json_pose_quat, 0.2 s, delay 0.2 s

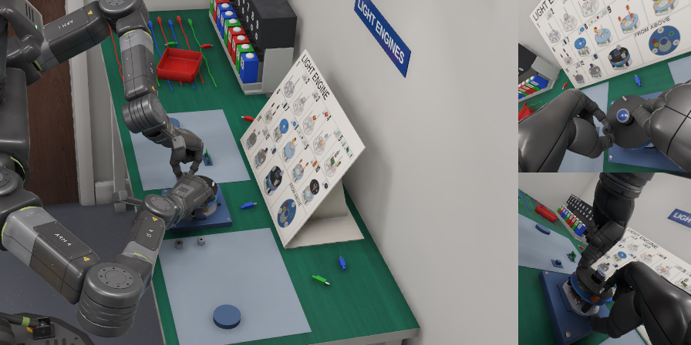R 466 -73 61, 36 41 -84, 56 63 54, 29, tips 15 16 125, 15 77 125, 6 44 74, -10 40 66, -21 39 59. L 461 8 85, 0 -1 -100, -90 -44 0, 5, tips 14 -32 124, 16 -60 125, 7 -44 68, -10 -40 60, -21 -40 54. Base. Camera 163 -1469 1246, 24 76 -60, 97 -25 8
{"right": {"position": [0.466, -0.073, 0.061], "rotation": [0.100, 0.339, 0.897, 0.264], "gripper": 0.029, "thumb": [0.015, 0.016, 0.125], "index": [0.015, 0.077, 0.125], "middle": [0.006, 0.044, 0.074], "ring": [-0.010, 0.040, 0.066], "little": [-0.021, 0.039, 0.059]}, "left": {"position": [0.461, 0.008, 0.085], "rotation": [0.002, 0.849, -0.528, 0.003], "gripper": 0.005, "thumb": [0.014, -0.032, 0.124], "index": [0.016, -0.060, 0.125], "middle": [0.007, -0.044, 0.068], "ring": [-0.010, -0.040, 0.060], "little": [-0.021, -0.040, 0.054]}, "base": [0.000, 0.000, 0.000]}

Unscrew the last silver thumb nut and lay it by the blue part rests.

{"right": {"position": [0.466, -0.073, 0.057], "rotation": [0.098, 0.341, 0.898, 0.259], "gripper": 0.026, "thumb": [0.015, 0.017, 0.125], "index": [0.015, 0.071, 0.125]}, "left": {"position": [0.461, 0.008, 0.084], "rotation": [-0.001, 0.986, -0.166, 0.000], "gripper": 0.000, "thumb": [0.017, -0.044, 0.121], "index": [0.017, -0.047, 0.121], "middle": [0.007, -0.044, 0.063], "ring": [-0.010, -0.041, 0.057], "little": [-0.021, -0.041, 0.051]}}
